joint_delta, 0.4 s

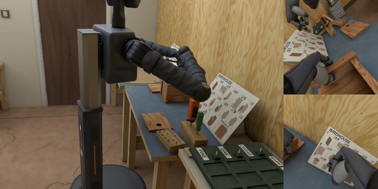R joints 55 41 -56 127 35 -104 82, 496 -149 234, 5 11 -99, 96 -29 2, 0, tips 21 44 80, 18 46 124, 6 44 74, -10 40 66, -23 38 59. L joints 74 28 -87 74 112 -64 -68, 546 53 124, 1 0 -100, 25 97 0, 17, tips 16 -30 125, 24 -62 125, 7 -62 125, -11 -43 56, -22 -41 51. Torso joints 748. Base. Camera -448 -1228 723, 44 81 -39, 89 -45 6

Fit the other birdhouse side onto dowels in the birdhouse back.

R584315363434434388629500t501500501i500502501m500500500r500500500l500500500 L525512514498515466501513t500506500i500491500m500492500r500502504l501502505 B500500500
